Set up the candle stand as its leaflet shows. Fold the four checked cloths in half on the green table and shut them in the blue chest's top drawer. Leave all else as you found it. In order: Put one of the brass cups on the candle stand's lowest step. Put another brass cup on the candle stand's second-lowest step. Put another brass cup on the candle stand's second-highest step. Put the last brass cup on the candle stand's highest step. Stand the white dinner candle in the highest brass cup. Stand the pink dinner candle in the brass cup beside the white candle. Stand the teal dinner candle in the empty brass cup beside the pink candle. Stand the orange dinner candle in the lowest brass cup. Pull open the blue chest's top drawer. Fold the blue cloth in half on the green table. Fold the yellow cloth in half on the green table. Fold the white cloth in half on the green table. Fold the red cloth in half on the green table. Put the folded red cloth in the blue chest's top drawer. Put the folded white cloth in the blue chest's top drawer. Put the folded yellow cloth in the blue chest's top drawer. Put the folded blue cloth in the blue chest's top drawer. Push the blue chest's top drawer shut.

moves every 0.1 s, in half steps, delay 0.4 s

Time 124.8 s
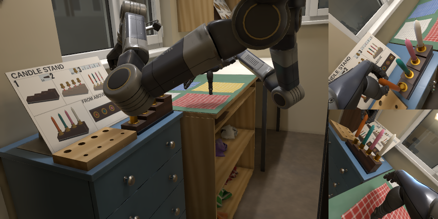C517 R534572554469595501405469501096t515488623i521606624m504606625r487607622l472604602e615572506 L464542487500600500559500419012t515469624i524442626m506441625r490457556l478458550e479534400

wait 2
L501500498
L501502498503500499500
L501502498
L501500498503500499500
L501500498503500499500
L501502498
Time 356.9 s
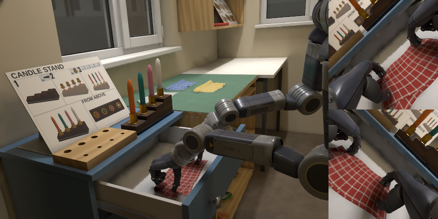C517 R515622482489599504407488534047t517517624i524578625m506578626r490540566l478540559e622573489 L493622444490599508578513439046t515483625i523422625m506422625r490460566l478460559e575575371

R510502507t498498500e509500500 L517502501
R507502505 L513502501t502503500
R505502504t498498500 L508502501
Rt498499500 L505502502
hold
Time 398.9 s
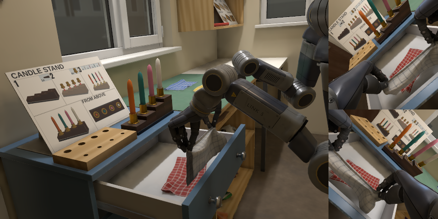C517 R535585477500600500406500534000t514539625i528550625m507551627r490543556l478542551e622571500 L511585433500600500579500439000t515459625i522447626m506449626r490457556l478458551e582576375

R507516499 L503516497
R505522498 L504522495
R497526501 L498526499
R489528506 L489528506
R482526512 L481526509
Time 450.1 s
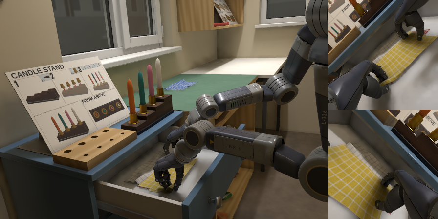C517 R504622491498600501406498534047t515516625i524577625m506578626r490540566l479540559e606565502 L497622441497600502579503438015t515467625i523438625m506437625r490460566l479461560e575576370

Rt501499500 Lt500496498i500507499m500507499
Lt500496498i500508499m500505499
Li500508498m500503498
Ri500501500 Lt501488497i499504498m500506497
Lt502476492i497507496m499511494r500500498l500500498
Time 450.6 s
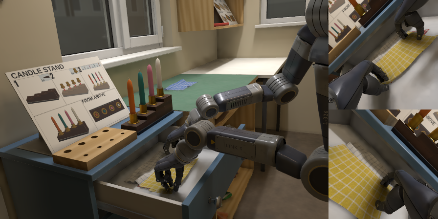C517 R504622491498600501406498534047t515516624i524577626m506578625r490540566l479540559e606565502 L497622441497600502579503438009t515466626i524444626m506440627r490460566l479461560e576576370

Lt504466486i495512494m499516492r500500497
Rt500500501 Lt504468484i496513493m499515492l501500497
Lt504469485i496515493r500500497
Lm497511494r500500497l501499498
Rm500502500 Li493514494r500500497l500500498
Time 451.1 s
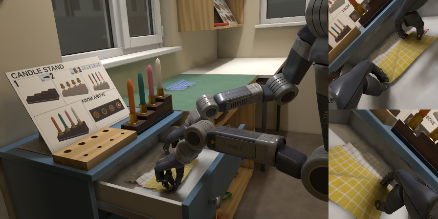C517 R504622491498600501406498534047t515516624i524578626m507578625r490540566l479540559e606565502 L497622441497600502579503438000t515461624i524448625m506446624r490460565l479461558e576576370

Rt500499500i500501499 Lr500500497l500500498
Ll500500498
Rm499502501 Lr500499497l500499498
Ri500500501 Ll500499498
L503496499
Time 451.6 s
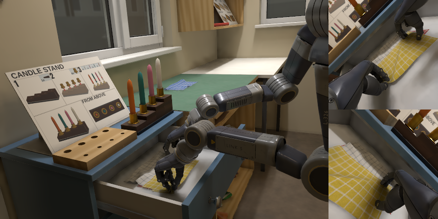C517 R504622491498600501406498534047t515516625i524578626m507578625r490540566l479540559e606565502 L497622441497600502579503438000t515459624i527449625m504448623r490460560l479460555e576576370

L503490497r499499499l500499499
Ri500499500 L503484497l500499499
L503484497r499499499
Rm500502501 L506486496499500497500r500498499
L507488494497500497500
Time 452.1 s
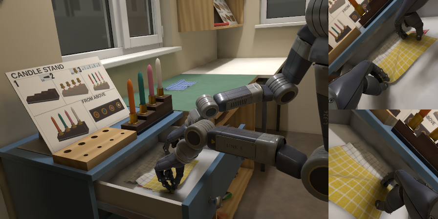C517 R504622491498600501406498534047t515516625i524578626m506578625r490540566l479540559e606565502 L498621441497600502579503438000t515459624i527449625m504449623r491459557l479459552e576576370

Rt500499500 L507490494495500496500
Rt500499499 L507490494496500494500
Rm501502500 L508490492496500494500
L508492492495500496500
Rt499499500 L506494496495500496500
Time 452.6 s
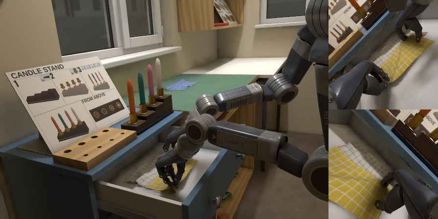C517 R504622491498600501406498534047t515516625i524578626m506578625r490540566l479540559e606565502 L499618440499600501579501438000t515459624i527449625m504449623r490457556l478458551e577576370

Rm500502501 L505496498
hold
hold
hold
R502498501
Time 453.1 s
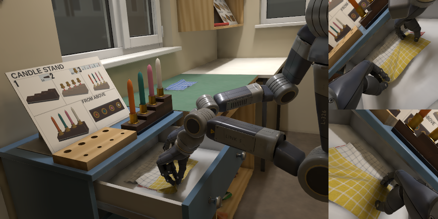C517 R504622490498600501406498534048t515515624i524577625m507578625r490540566l479540559e606565502 L501616438503600497579495439000t515459624i527448626m504449623r490457556l478458551e575576370

R502490501
R504482502t500501501i500501500e497494512
R505474498m499500500
R510474498t500501500m500499499 L503494499
R516476498 L503490499
R519478497499500497500m500499500 L503486499499500497500
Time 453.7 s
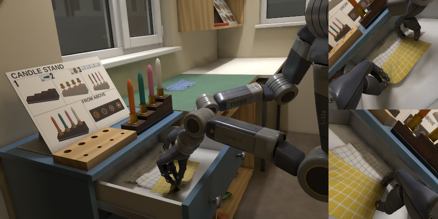C517 R504622491498600501406498534049t515515624i524577625m507579626r490540566l479540559e607565502 L501616438504600497579495439000t515458624i527449625m504449623r490457556l478458551e575576370

R519480495 L504482500
R519482495 L507486499497500497500
R521482496 L510492498495500496500
R521480496 L511496496495500496500
R519482497 L513500495496500494500
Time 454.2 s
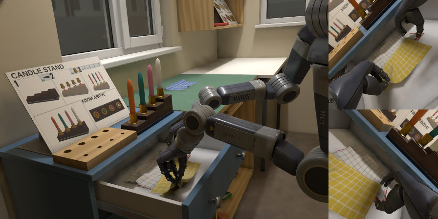C517 R507615490499600500406499534048t515516624i524578625m506578625r490540566l479540559e609565503 L501614438505600496579494439000t515458624i527449625m504449623r490457556l478458551e574576370

R516486498499500497500 L513502495496500494500
R512490497 L513504495494500493500
R507494499 L514508497494500493500
L514510497496500494500
L511508496497500497500
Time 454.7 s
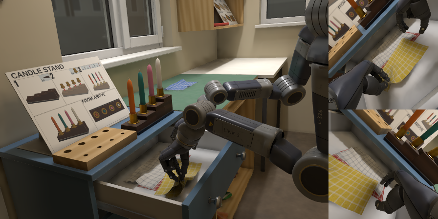C517 R513610489499600500406499535048t515516624i524578625m506578626r490540566l479540559e614567502 L504612437510599493578488439000t515458624i527449625m504449623r490457556l478458551e572576370

L508506497497500497500
L505502498
L503500499
hold
hold
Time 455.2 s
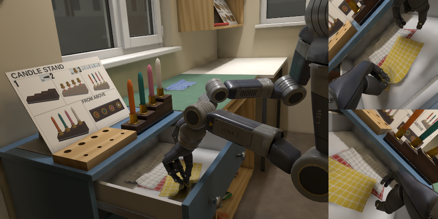C517 R514609489500600500406500534048t515516624i524578625m506578626r490540566l479540559e614567502 L507614436515598489578481440000t515458624i527449625m504449623r490457556l478458551e572575370

L500494500
L500488500501500503500
L501476503503500503500
L500468504505500504500
L498460505506500507500
L495456507506500507500
L489456510506500507500
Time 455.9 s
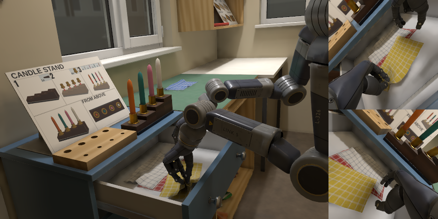C517 R514609489500600500406500534048t515516624i524578625m506578626r490540566l479540559e614567502 L507614436515598488577481440000t515458624i527449625m504449623r490457556l478458551e572575370

L484460512504500506500e465494496
L478462515504500506500e459494495
L475464517506500507500
L474470519506500507500
L470474519504500506500
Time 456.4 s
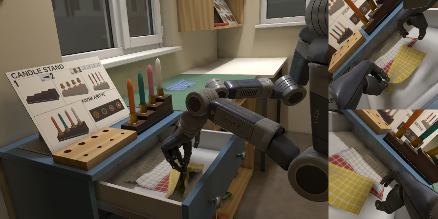C517 R514609489500600500406500534048t515516624i524578625m506578626r490540566l479540559e614567502 L506603438509599493578489439000t515458624i527449625m504449623r490457556l478458551e570575371

L467478520505500504500
L464482522
L464486522503500503500
L464488522
L468490519
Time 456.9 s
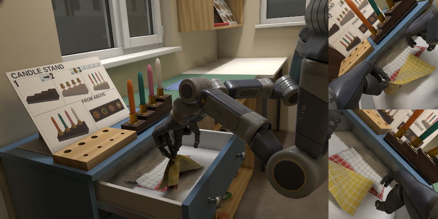C517 R514609489500600500406500534048t515516624i524578625m506578626r490540566l479540559e614567502 L499595443503600497579496439000t515458624i527449625m504449623r490457556l478458551e559573371

L471490516501500503500
L480492511
L490494507502500501500
L497498503
hold
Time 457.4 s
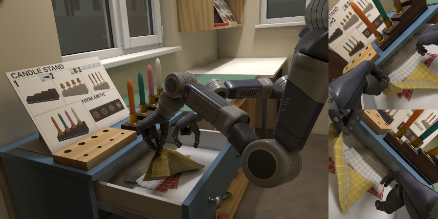C517 R514609489500600500406500534048t515516624i524578625m506578626r490540566l479540559e614567502 L488590450501600499579499439000t515458624i527449625m504449623r490457556l478458551e547569373

hold
hold
hold
hold
hold
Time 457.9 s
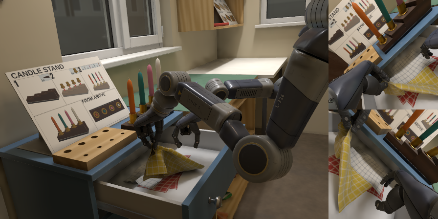C517 R514609489500600500406500534048t515516624i524578625m506578626r490540566l479540559e614567502 L485590452500600500579500439000t515458624i527449625m504449623r490457556l478458551e544567375

hold
hold
hold
hold
hold
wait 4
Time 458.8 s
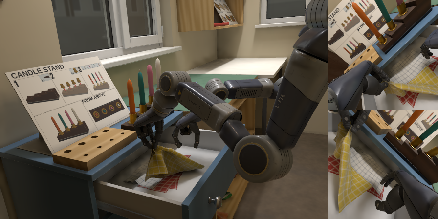C517 R514609489500600500406500534048t515516624i524578625m506578626r490540566l479540559e614567502 L485590452500600500579500439000t515458624i527449625m504449623r490457556l478458551e544568375

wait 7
L498500499
L496504498
L491510496
L486518492
L482522490
L481524488
L486524483
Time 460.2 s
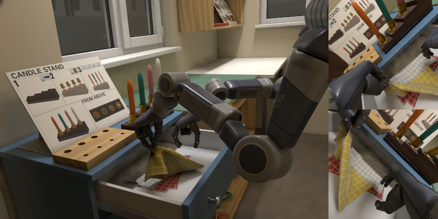C517 R514609489500600500406500534048t515516624i524578625m506578626r490540566l479540559e614567502 L484590452500600500579500438000t515458624i527449625m504449623r490457556l478458551e544567375

L492524479
L500522474
L506520472
L508518471
L508518471
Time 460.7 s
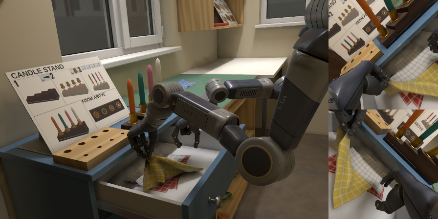C517 R514609489500600500406500534048t515516624i524578625m506578626r490540566l479540559e614567502 L479597448500600500579500439000t515458624i527449625m504449623r490457556l478458551e545568373

L512518473
L515518471498500499500
L517518472497500497500
L518516475497500497500e517504490
L518516475497500497500
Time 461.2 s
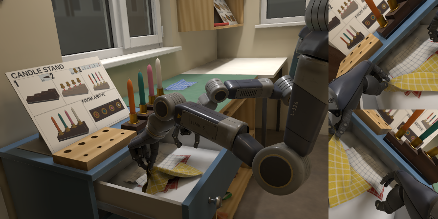C517 R514609489500600500406500534048t515516624i524578625m506578626r490540566l479540559e614567502 L480603441500600500579500439000t515458624i527449625m504449623r490457556l478458551e552571370

L518516473497500497500
L520516474497500497500
L521516477497500497500
L522518479497500497500
L522518479495500496500
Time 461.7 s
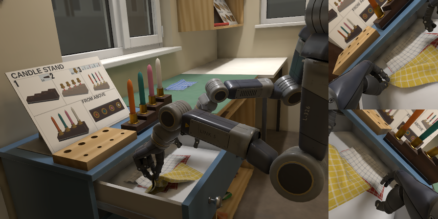C517 R514609489500600500406500534048t515516624i524578625m506578626r490540566l479540559e614567502 L485608433503600498579496439000t515458624i527449625m504449623r490457556l478458551e560573368

L522518479495500496500
L524518480497500497500
L525518483496500494500
L522516484494500493500
L522516485494500493500
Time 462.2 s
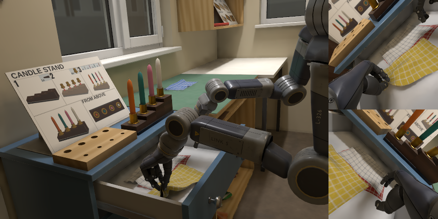C517 R514609489500600500406500534048t515516624i524578625m506578626r490540566l479540559e614567502 L491613427506600495579492439000t515458624i527449625m504449623r490457556l478458551e568575368

L521514487496500494500
L517510492497500497500
L509504495496500498500
hold
L503500499
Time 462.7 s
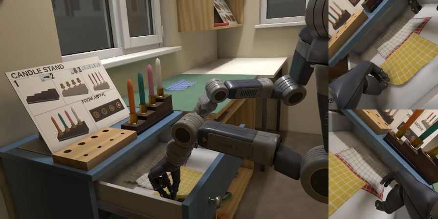C517 R514609489500600500406500534048t515516624i524578625m506578626r490540566l479540559e614567502 L497618422512599491578485439000t515458624i527449625m504449623r490457556l478458551e574576369

hold
hold
hold
hold
hold
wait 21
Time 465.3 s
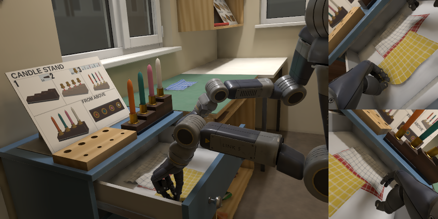C517 R514609489500600500406500534048t515516624i524578625m506578626r490540566l479540559e614567502 L499619421513598489578483439000t515458624i527449625m504449623r490457556l478458551e576576370

hold
hold
hold
hold
hold
hold
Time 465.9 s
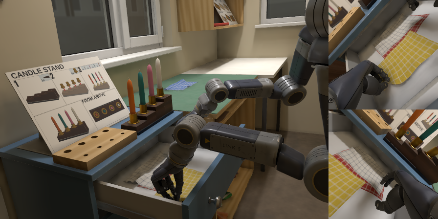C517 R514609489500600500406500534048t515516624i524578625m506578626r490540566l479540559e614567502 L499619421513598489578483439000t515458624i527449625m504449623r490457556l478458551e576576370

hold
hold
hold
hold
hold
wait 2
